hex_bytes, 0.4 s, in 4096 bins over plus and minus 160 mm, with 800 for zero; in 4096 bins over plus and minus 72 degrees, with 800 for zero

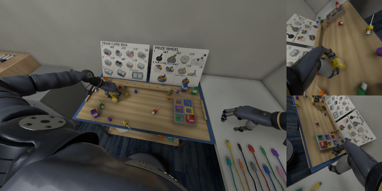R 406 432 166, 0 100 0, -53 0 85, 39, tips 15 20 124, 24 73 125, 6 74 125, -10 40 66, -21 39 60. L -212 558 414, 0 100 0, -99 0 -12, 32, tips 16 -25 124, 24 -72 125, 6 -72 125, -10 -40 65, -22 -39 59. Base. Head 23 53. Camera 625, 0 79 61, 100 0 0

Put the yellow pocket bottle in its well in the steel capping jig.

8008008008008008009858008008008008008008008008008008008008008008008037F6806800802811D9380E7297BC7F583C7ED80083A7E38017FA7E98058017ED800800800800800
